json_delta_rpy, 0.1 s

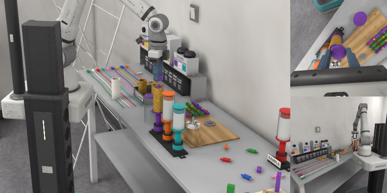R -44 -455 265, 0 0 -100, 97 -23 0, 39. Base. Camera -1940 -694 919, 92 14 -36, 15 -99 0

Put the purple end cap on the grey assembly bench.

{"arm": {"position": {"x": 16.1, "y": 10.9, "z": 0.2}, "grip": 0.25}}
